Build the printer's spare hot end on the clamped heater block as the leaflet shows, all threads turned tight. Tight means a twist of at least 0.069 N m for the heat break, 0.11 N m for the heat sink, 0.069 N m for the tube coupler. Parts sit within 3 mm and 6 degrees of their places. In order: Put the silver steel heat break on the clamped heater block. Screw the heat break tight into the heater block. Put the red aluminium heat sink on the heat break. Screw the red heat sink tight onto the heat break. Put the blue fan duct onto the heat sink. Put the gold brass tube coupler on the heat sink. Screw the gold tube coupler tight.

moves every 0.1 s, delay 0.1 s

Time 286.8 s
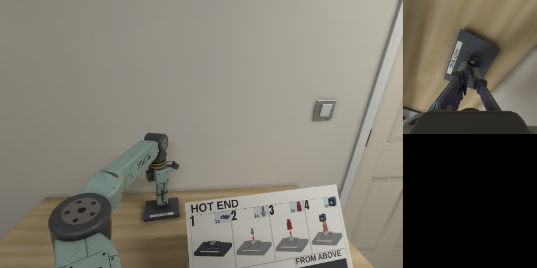C520 R459625405500600500452500587009e446570316

R500502500500556500500
R500502500500555500500
R500502500500556500500
R500502500500556500500
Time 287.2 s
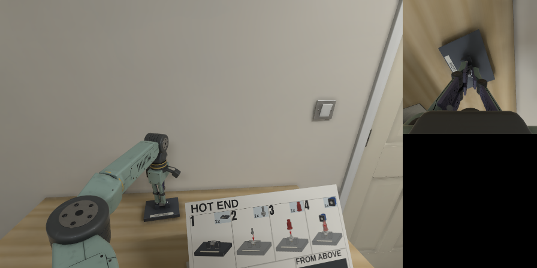C520 R459625405499600501530499595009e445571316

R500502500500556500500
R500502500500555500500
R500502500500556500500
R500502500500552500500
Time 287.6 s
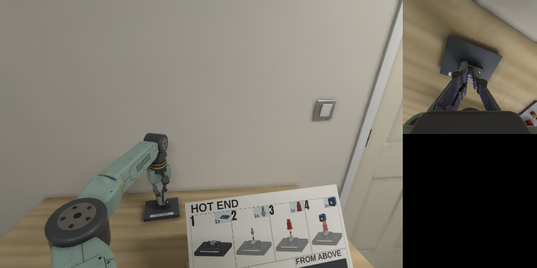C520 R459626405500600501590499543009e445572316

R500502500500533500500
hold
hold
hold
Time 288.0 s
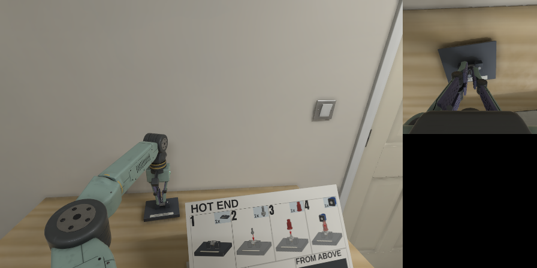C520 R459626405501600501600499505009e445573316

R500502500500500500514
hold
hold
hold
hold
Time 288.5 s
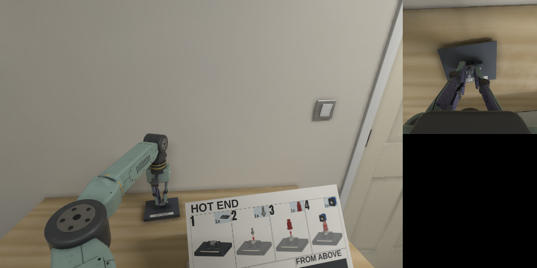C520 R459626405501600501600499505021e445573316

hold
R500500500500488500500
R500499500500467500500
R500499500500452500500
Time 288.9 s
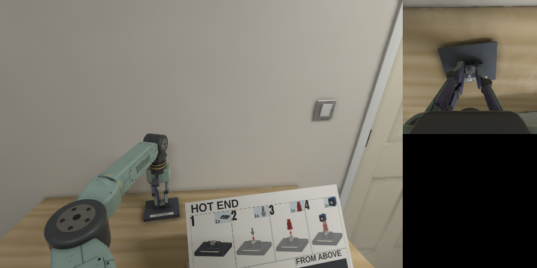C520 R459626405501600501599499512023e445573316

R500500500500447500500
R500500501500445500500
R500499501500445500500
R499499500500446500500
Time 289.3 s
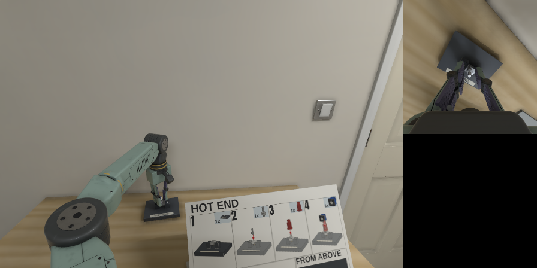C520 R459626405500600501564500577023e445572316

R499500500500446500500
R500501500500446500500
R500500500500445500500
R500500500500446500500
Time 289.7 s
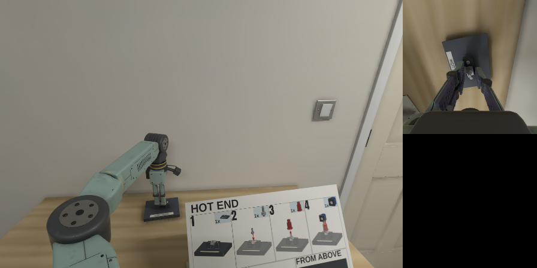C520 R459626405499600500489500599023e446571316

R500500500500446500500
R500500500500446500500
R499499500500446500500
R499499499500447500500
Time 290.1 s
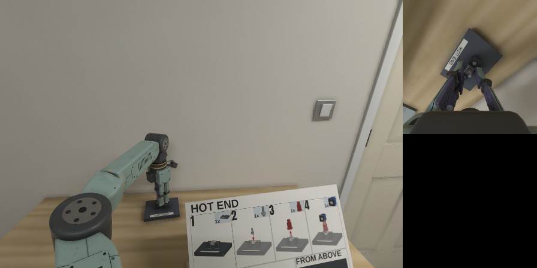C520 R459626405499600499420500560023e447569316

R500500499500447500500
R500500500501445500500
R500500500501446500500
R500500499500446500500e501492499
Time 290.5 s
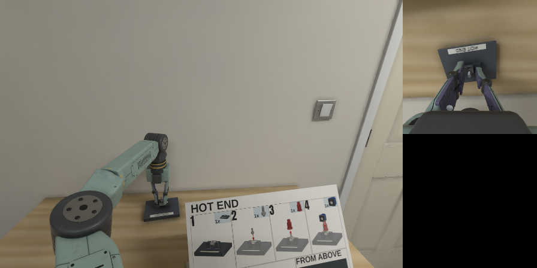C520 R459626405500600499401500485023e447568316

R501500499500445500500
R501499500500446500500
R500500500500446499500
R500500500500446499500
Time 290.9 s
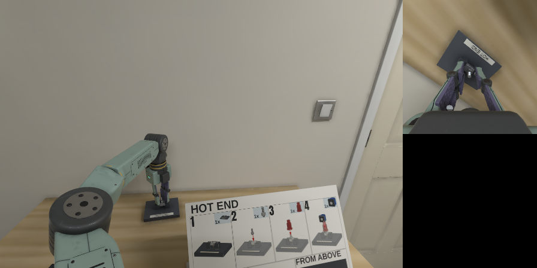C520 R459626405500600499442499418023e447565315

R500500500500445500500
R501500500500446500500
R501500500500447500500
R500499500500458500477
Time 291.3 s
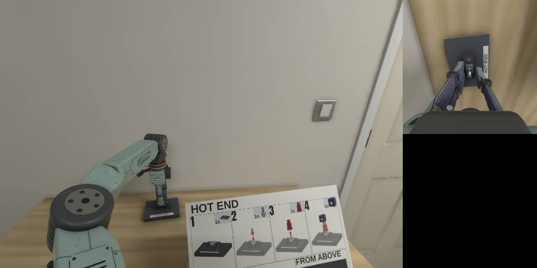C520 R459626405501600500518500402023e447563315

R500499500500479500500
hold
hold
R500501500500500500500
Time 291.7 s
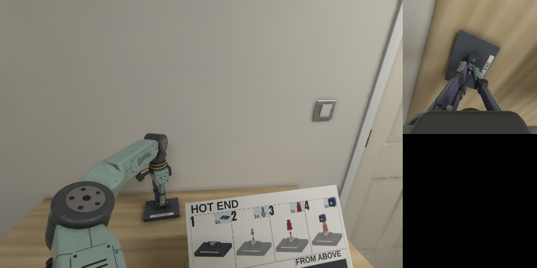C520 R459626405501600500554500416011e448562315

hold
hold
hold
hold
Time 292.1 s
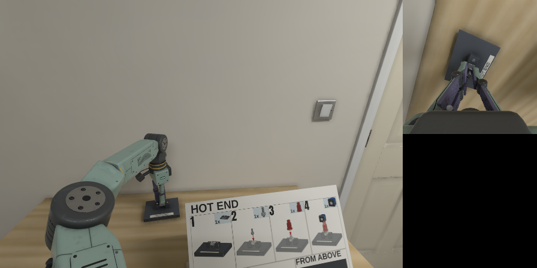C520 R459626405500600500554500416010e448562315

R500501500500523500500
R500501500500546500500
R500501500500555500500
R500500500500557500500
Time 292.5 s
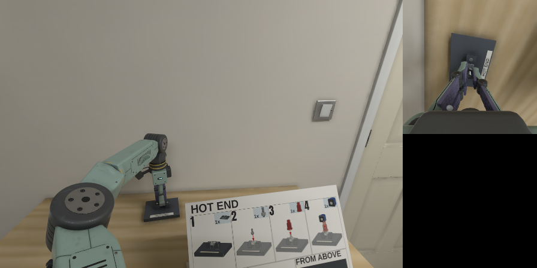C520 R459626405501600500524500403009e447563315

R500501500500556500500
R500501500500556500500
R500501500500556500500
R500501500500556500500
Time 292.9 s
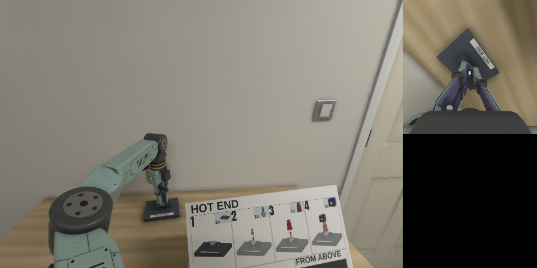C520 R459626405501600500444500417009e447566315

R500501500500556500500
R500500500500557500500
R500500500500555500500
R500501500500556500500
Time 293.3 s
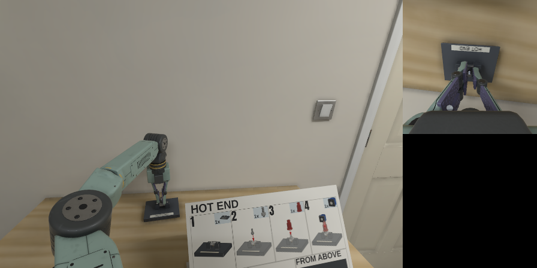C520 R459626405500600499401500485009e447568316

R500501500500556500500
R500501500500556501500
R500501500500555500500
R500500500500556500500
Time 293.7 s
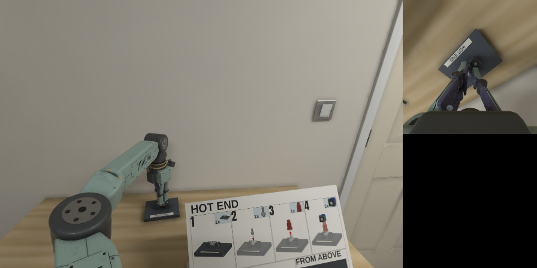C520 R459626405499600500423500564009e446569316

R500500500500557500500
R500501500500555500500
R500501500500556500500
R500501500500556500500
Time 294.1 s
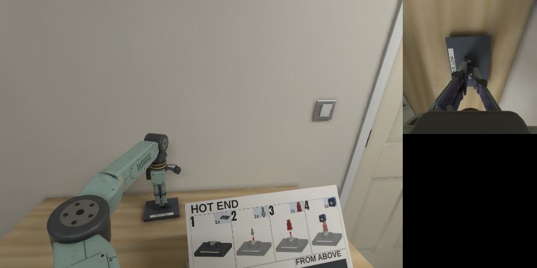C520 R459626405500600500496500600009e446571316

R500501500500557500500
R500500500500556500500
R500500500500556500500
R500500500500554500500
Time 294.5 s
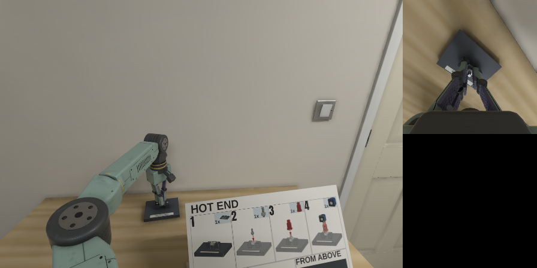C520 R459626405500600500571500570009e445572316

R500500500500543500500
R500500500500531500500
R500500500500519500500
R500500500500511500514
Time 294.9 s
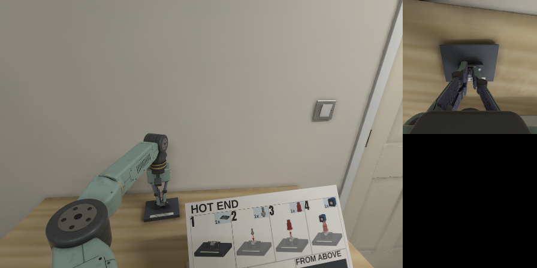C520 R459626405500600500599500514009e445573316

hold
R500500500500502500500
hold
hold
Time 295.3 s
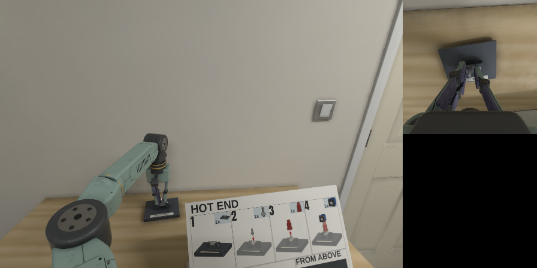C520 R459626405500600500600500503021e445573316

hold
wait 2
R500500500500477500500
R500500500500455500500
R500500500500447500500
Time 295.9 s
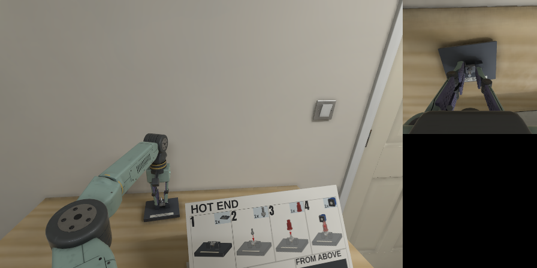C520 R459626405500600500599500516023e445573316

R500500501500446500500
R500500501500446500500
R500500500500446500500
R499500500500446500500
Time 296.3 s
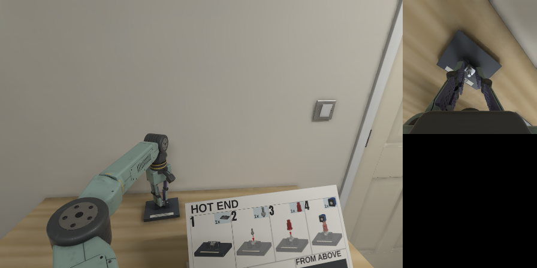C520 R459626405500600500558500581023e445572316

R499500500500446500500
R500500500500446500500
R500500500500446500500
R499500500500447500500
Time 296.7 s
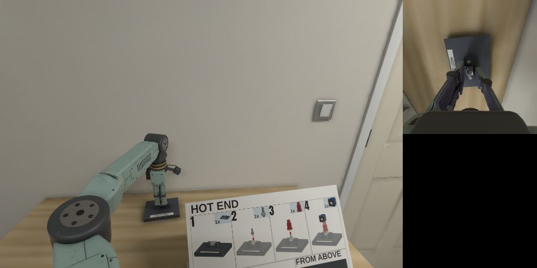C520 R459626405500600500480500598023e446571316

R499500500500446500500
R500500500500445500500
R500500500500445500500
R500500499500446500500
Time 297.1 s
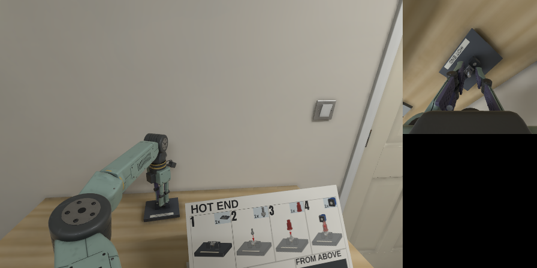C520 R459626405500600500416500555023e446570316

R500500499500446500500
R500500499500445500500
R500500500500446500500
R500500500500446500500
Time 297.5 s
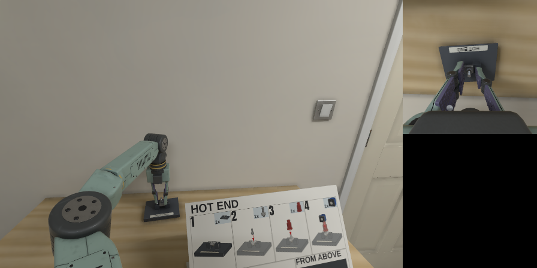C520 R459626405500600499403500477023e446568316

R501499500500446500500
R501499499500446500500
R501500499500446500500
R500501500500446500500e502492498
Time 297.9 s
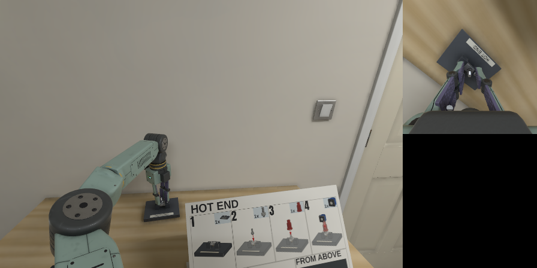C520 R459626405500600500449500414023e447566315

R500500500500445500500
R500499500500447500500
R500500500500450500477
R500500500500469500500
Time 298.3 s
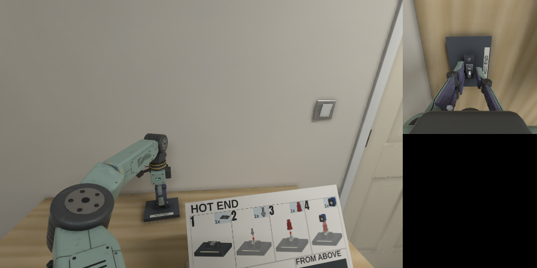C520 R459626405500600500527500404023e448563315

R500500500500488500500
hold
hold
hold
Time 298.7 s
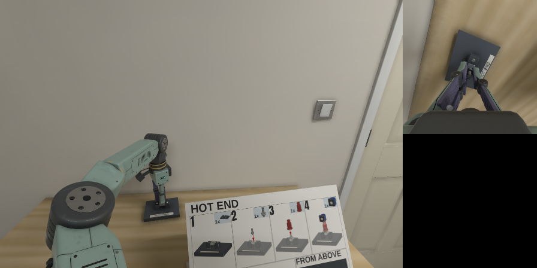C520 R459626405500600500553500415011e448562315

hold
hold
R500500500500523500500
R500500500500546500500
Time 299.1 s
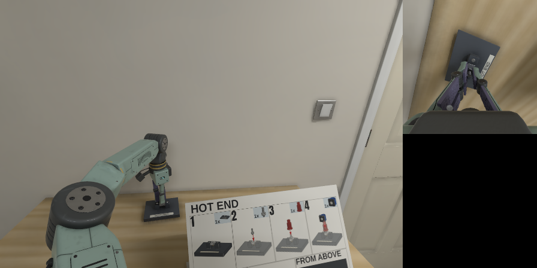C520 R459626405500600500552500415009e448562315

R500500500500555500500
R500500500500556500500
R500500500500555500500
R500500500500556500500
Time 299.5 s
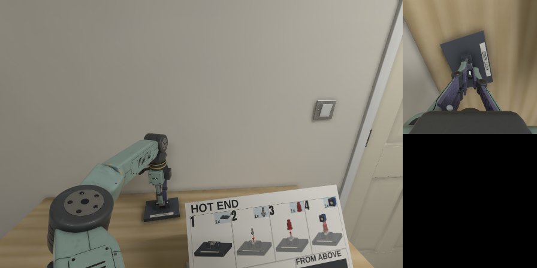C520 R459626405500600500480500402009e447565315

R500500500500557500500
R500500500500556500500
R500500500500556500500
R500500500500556500500
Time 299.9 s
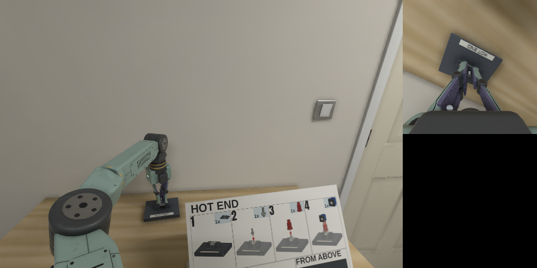C520 R459626405500600500415500448009e447567315

R500500500500557500500
R500500500500557500500
R500500500500557500500
R500500500500556500500
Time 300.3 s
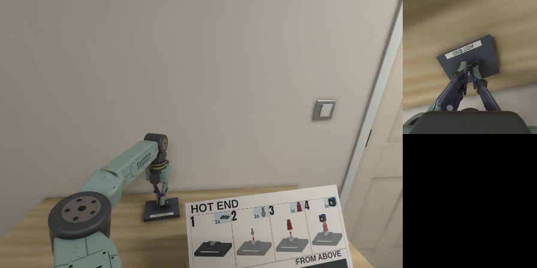C520 R459626405500600500404500529009e446569316

R500500500500557501500
R500500500500556501500
R500500500500556500500
R500500500500557500500
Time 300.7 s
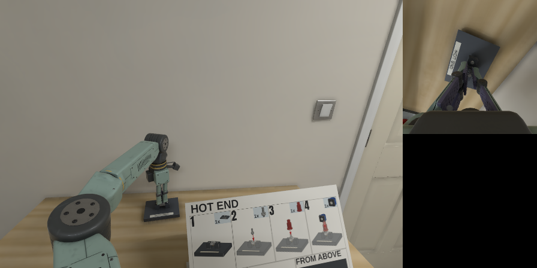C520 R459626405499600500456499590009e446570316

R500500500500555500500
R500500500500556500500
R500500500500556500500
R500500500500557500500
